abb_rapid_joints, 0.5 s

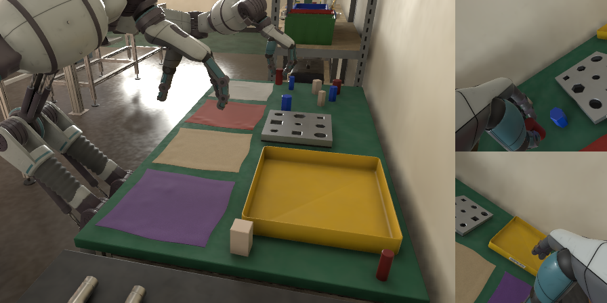R joints 101 76 -49 136 -111 87 -124, 584 -302 1036, 0 0 -100, 100 0 0, 119, tips 21 -13 152, 30 130 154, 6 130 155. L joints 90 64 -49 118 55 -80 47, 726 320 940, 0 0 -100, -100 -1 0, 20, tips 21 -36 153, 30 -77 155, 6 -75 154. Torso joints 350. Base. Camera 840 -1034 1303, -20 86 -47, 97 23 0
T_ROB_R: MoveAbsJ [100.8,76.0,-49.1,136.3,-110.8,87.1,-124.1], vmax, fine, tool0;
T_ROB_R: g_MoveTo 119.0;
T_ROB_R: Set_thumb [21.3,-13.5,151.9];
T_ROB_R: Set_index [30.0,129.6,153.6];
T_ROB_R: Set_middle [5.7,130.2,154.5];
T_ROB_L: MoveAbsJ [89.7,64.2,-48.6,117.9,55.4,-80.1,46.6], vmax, fine, tool0;
T_ROB_L: g_MoveTo 19.9;
T_ROB_L: Set_thumb [21.2,-35.7,153.2];
T_ROB_L: Set_index [30.3,-77.5,154.7];
T_ROB_L: Set_middle [5.9,-74.6,154.1];
Set_torso [349.8];
Set_base [0.0,0.0,0.0];

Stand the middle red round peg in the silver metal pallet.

T_ROB_R: MoveAbsJ [100.7,76.1,-49.1,136.3,-110.8,86.9,-124.1], vmax, fine, tool0;
T_ROB_L: MoveAbsJ [92.8,54.0,-51.7,118.2,50.2,-87.2,52.3], vmax, fine, tool0;
T_ROB_L: g_MoveTo 4.4;
T_ROB_L: Set_thumb [23.2,-47.7,150.2];
T_ROB_L: Set_index [29.3,-69.0,152.2];
T_ROB_L: Set_middle [6.0,-72.2,153.2];
Set_base [-0.1,0.0,0.0];
